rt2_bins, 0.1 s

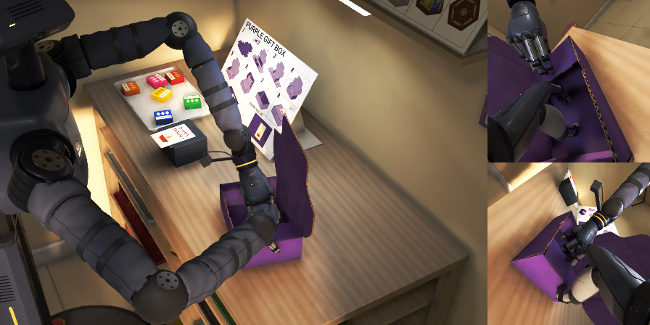R 551 -134 73, 46 17 -87, -10 98 14, 63, tips 15 8 125, 24 86 125, 7 86 125, -10 40 65, -21 39 59. L 541 0 18, 10 1 -99, -21 98 -2, 48, tips 15 -15 124, 24 -78 125, 6 -78 125, -10 -40 66, -21 -39 59. Base. Camera 264 -1206 1178, 16 77 -62, 98 -20 0

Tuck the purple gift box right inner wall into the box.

0 127 128 126 116 128 121 98 128 131 128 128 128 128 128 128 128 128 128 128 128 128 128 128 128 128 128 128 128 111 128 128 128 128 128 128 128 128 128 128 128 128 128 128 128 128 128 128
